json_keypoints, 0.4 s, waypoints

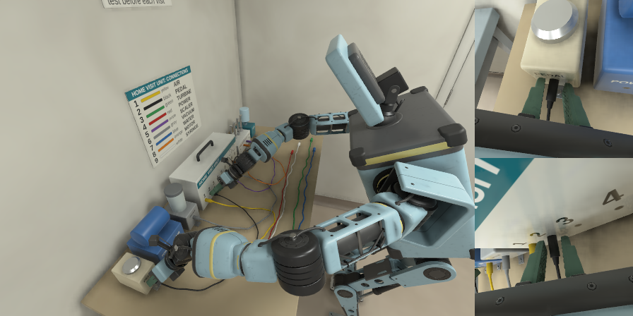R 712 128 47, 64 43 -64, 0 -83 -56, 22. L 716 543 47, 62 29 -73, -1 -92 -38, 26. Base. Camera 282 758 729, 35 -75 -56, -93 -37 -9
{"right": {"points": [635.9, 76.2, 123.1, 712.4, 145.5, 58.4, 712.3, 110.6, 34.7]}, "left": {"points": [641.1, 507.3, 134.4, 715.7, 521.1, 38.6, 716.0, 563.9, 56.2]}, "base": [0.0, 0.0, 0.000]}

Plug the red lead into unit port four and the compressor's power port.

{"right": {"points": [615.1, 63.1, 144.8, 693.4, 130.0, 79.7, 692.4, 94.8, 56.2]}, "left": {"points": [622.1, 498.5, 155.8, 696.6, 513.6, 60.1, 696.2, 556.4, 77.8]}, "base": [-0.4, -0.1, 0.001]}
